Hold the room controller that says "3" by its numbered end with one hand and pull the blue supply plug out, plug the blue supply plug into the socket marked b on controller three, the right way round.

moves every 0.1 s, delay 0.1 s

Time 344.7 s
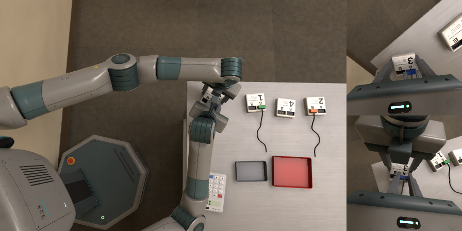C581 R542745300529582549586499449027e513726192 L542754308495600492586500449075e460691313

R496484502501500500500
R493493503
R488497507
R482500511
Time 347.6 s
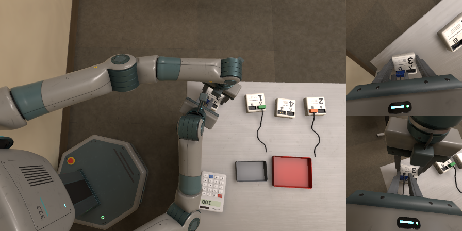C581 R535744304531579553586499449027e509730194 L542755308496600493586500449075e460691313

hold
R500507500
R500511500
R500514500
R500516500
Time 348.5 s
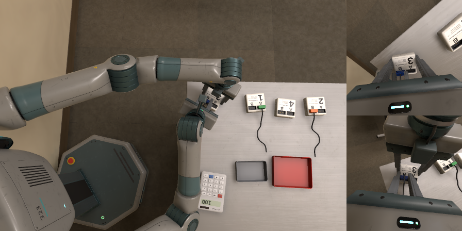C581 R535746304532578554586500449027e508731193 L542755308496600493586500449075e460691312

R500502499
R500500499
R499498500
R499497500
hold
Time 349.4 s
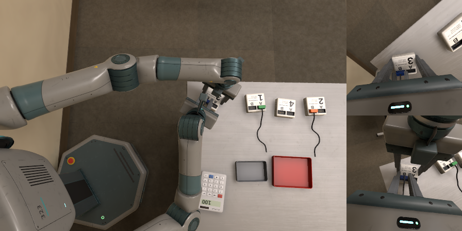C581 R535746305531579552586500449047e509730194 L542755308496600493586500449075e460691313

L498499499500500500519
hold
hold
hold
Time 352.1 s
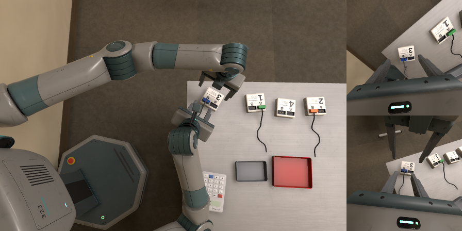C581 R528728293531579552586500449048e518721188 L539731309496600492586500449100e459683319

hold
hold
hold
hold
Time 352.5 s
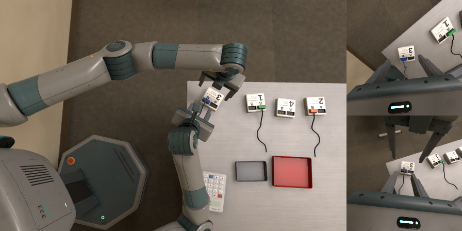C581 R528728293531579552586500449048e518721188 L539731309496600492586500449100e459683319

done
